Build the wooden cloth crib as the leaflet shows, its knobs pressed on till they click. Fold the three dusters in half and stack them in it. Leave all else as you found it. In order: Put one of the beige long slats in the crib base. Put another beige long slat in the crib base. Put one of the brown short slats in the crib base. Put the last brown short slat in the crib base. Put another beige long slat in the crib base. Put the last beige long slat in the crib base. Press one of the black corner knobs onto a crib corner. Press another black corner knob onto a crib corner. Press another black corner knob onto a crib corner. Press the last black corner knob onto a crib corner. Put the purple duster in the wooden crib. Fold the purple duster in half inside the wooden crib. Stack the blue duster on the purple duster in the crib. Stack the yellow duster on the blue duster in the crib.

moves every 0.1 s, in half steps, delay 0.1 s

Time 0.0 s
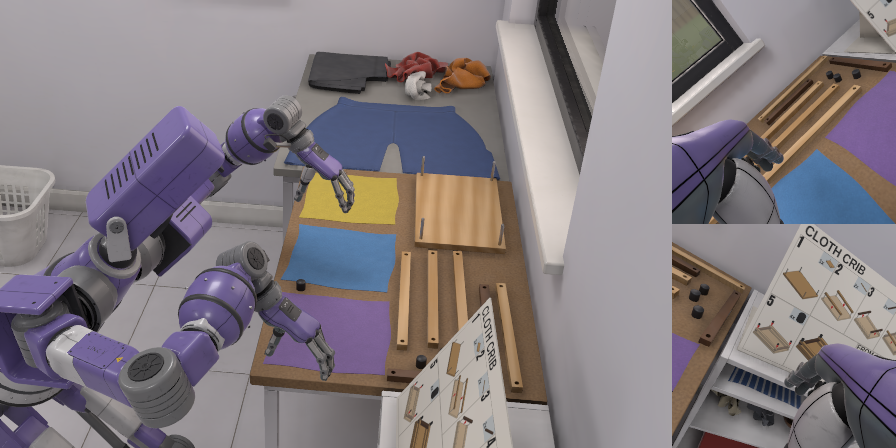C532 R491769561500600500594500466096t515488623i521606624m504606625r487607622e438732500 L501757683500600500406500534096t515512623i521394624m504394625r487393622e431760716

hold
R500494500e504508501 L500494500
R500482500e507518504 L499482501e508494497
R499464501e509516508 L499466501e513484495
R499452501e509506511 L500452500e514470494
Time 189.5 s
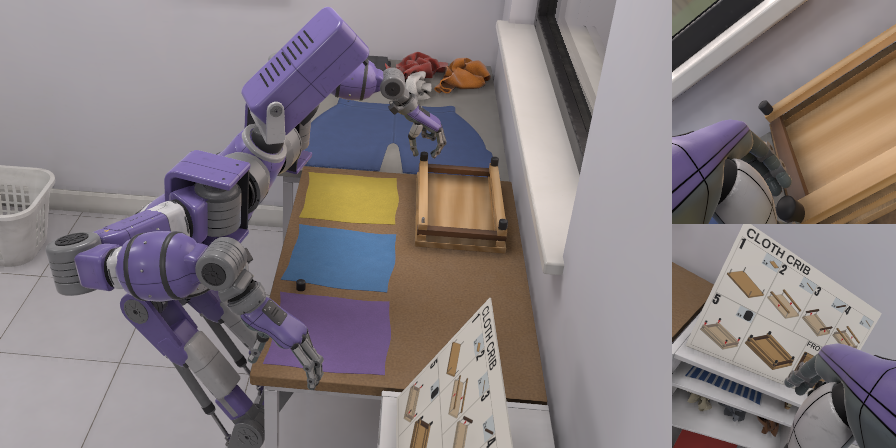C532 R485751536500600500594500466096t515488623i521606624m504606625r487607622e394721565 L572779791500600500400500502034t514478624i521427625m506430625r490458561e475723791

Lt500499500r500501504
L500494500
L500486500
L500474500r500500501
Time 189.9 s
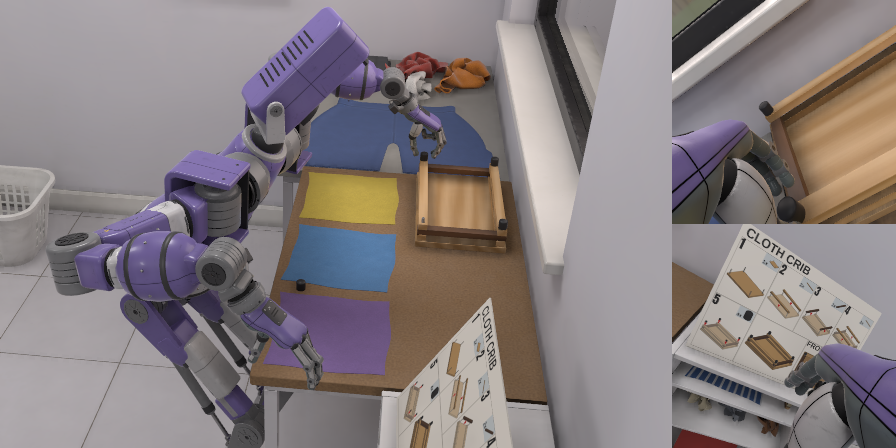C532 R485751536500600500594500466096t515488623i521606624m504606625r487607622e394721565 L573778791500600500400500502033t515477624i523429625m506430625r490460565e475723791

L500464500
L494458497t500501500i500499500m500499500e497502500
L487456493
L480460489
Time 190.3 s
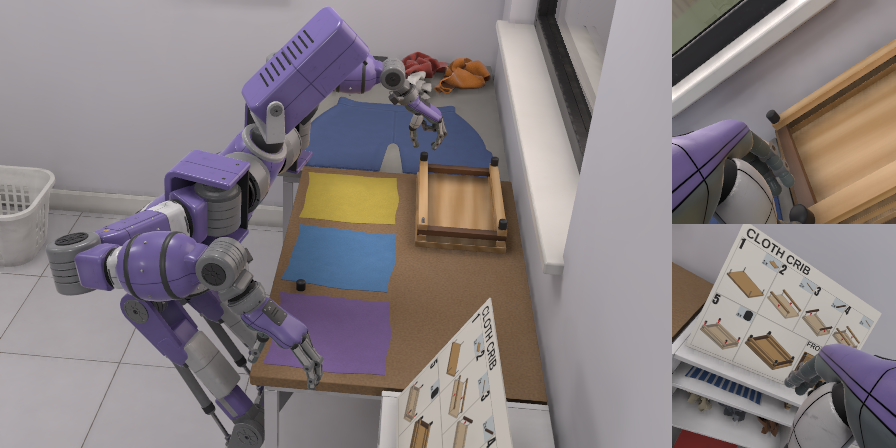C532 R485751536500600500594500466096t515488623i521606624m504606625r487607622e394721565 L572771790500600500400500502033t515477624i523429625m506429625r490460566e474723791

L473468485
L477478486
hold
hold
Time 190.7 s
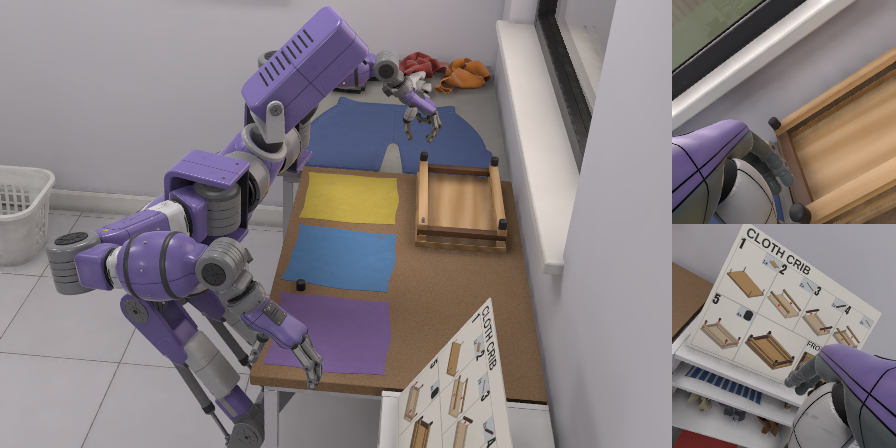C532 R485751536500600500594500466096t515488623i521606624m504606625r487607622e394721565 L567765788500600500400500502034t514478624i523428625m506429625r490460566e470722790

hold
L500500500
B499500500
B496497502
B490492506
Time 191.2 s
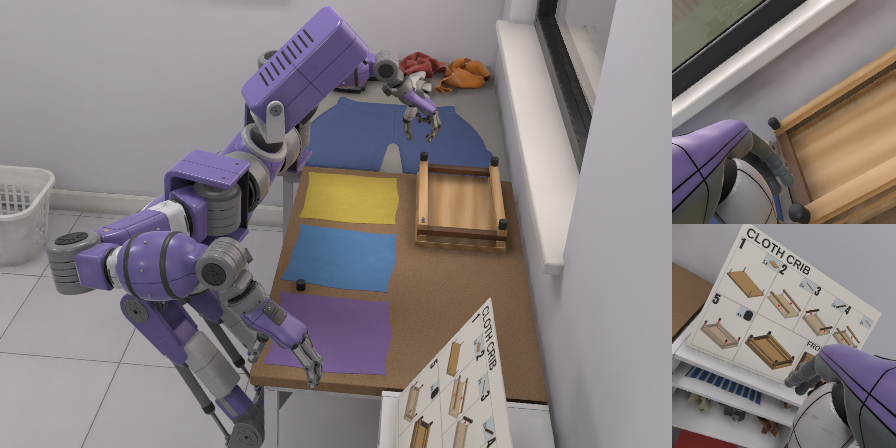C532 R485751536500600500594500466096t515488623i521606624m504606625r487607622e394721565 L567765788500600500400500502034t514478624i523428625m506429625r490460566e469722790

B482485512
B474479516
B467473520
B462469523
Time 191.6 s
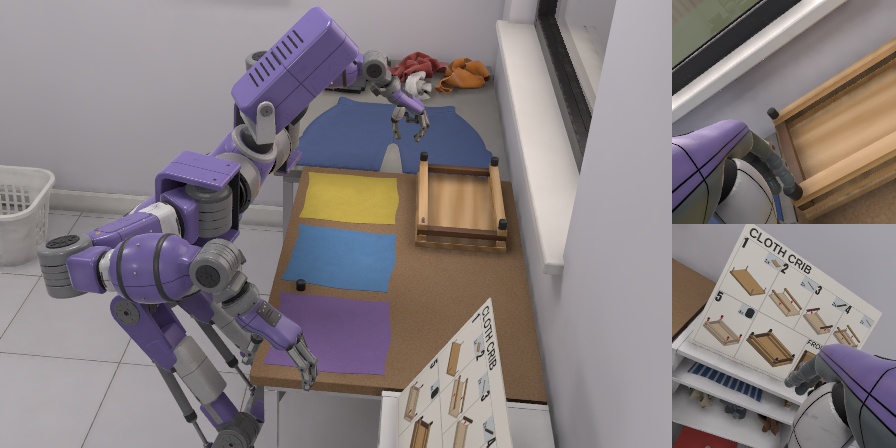C532 R482751534500600500595500469096t515488623i521606624m504606625r487607622e389721561 L557765789499600500400499499034t514478624i523428625m506429625r490460566e458722788

B458465526
B456462528
B454461529
B454461529
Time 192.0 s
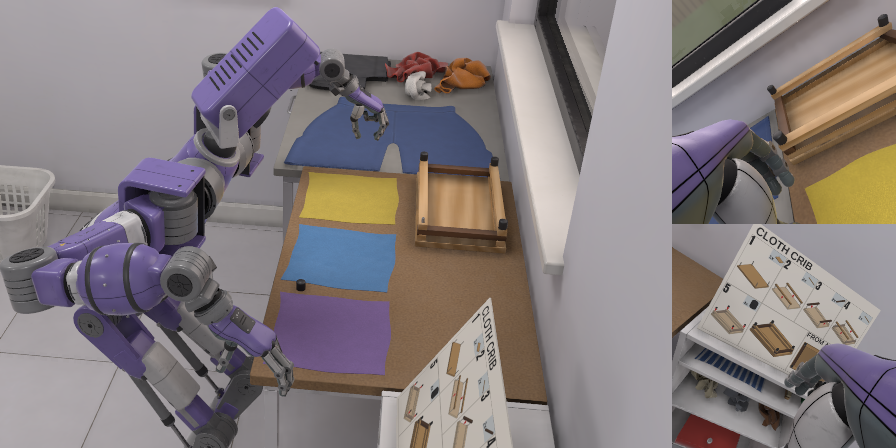C532 R471751530500600500597500475096t515488623i521606624m504606625r487607622e377721550 L528765789499600500400499492034t514478624i523428625m506429625r490460566e430722781

B454461528
B456463527
B461467524
B465471522
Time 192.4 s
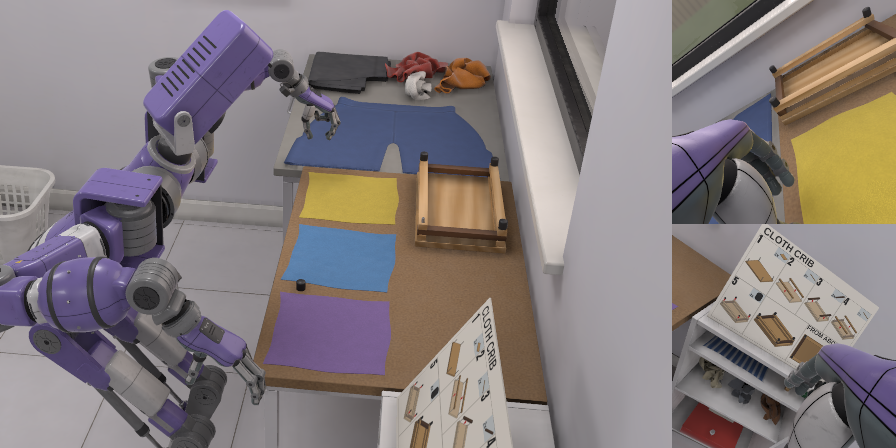C532 R459751523500600500599500483096t515488623i521606624m504606625r487607622e364721536 L495765786500600500401500484034t514478624i523428625m506429625r490460566e399722771

B471476519
B477482514
B485488509
B493494504
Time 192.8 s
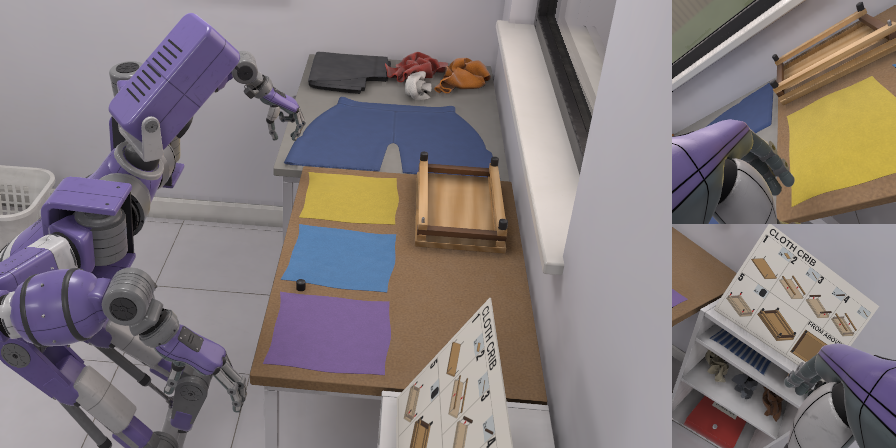C532 R452751518500600500599500489096t515488623i521606624m504606625r487607622e357721526 L474765783500600500402500479034t514478624i523428625m506429625r490460566e378722762

hold
hold
hold
L497500500
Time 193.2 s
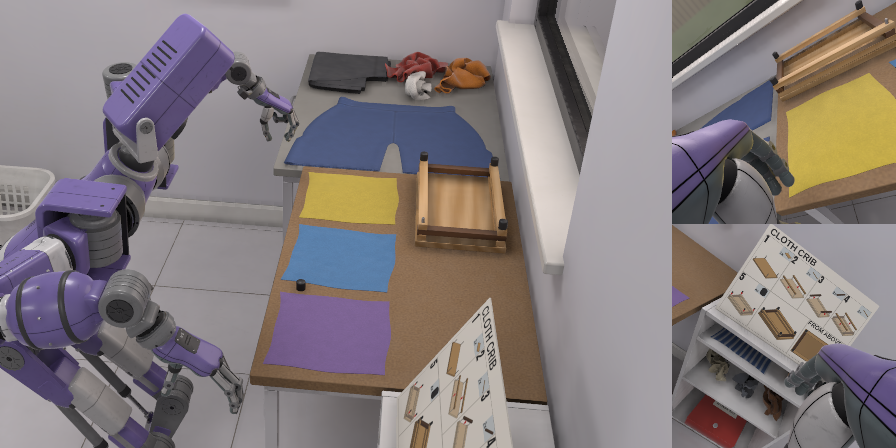C532 R452751518500600500599500489096t515488623i521606624m504606625r487607622e356721525 L471765782500600500402500478034t514478624i523428625m506429625r490460566e375722761

hold
hold
hold
L504500487500502500500
L509502473500506500500
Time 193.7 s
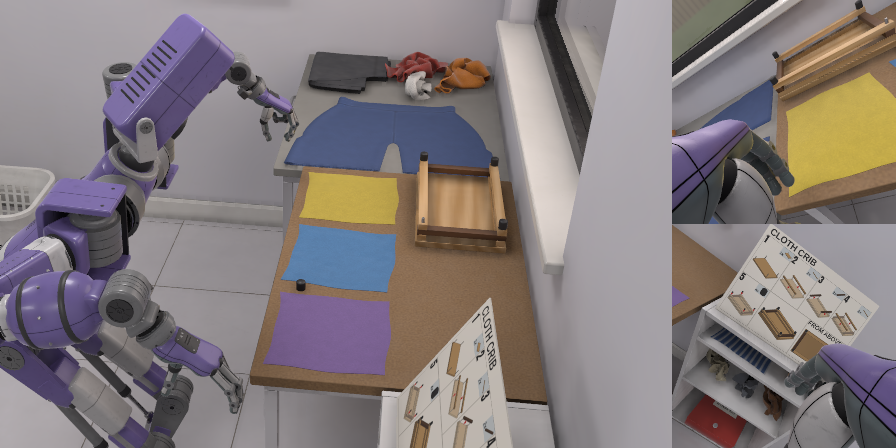C532 R452751518500600500599500489096t515488623i521606624m504606625r487607622e356721525 L471765782500600500402500478034t514478624i523428625m506429625r490460566e375722761

L517504456500510500500
L523504442500512500500
L528504424500516500500
L532506412500518500500e527502509
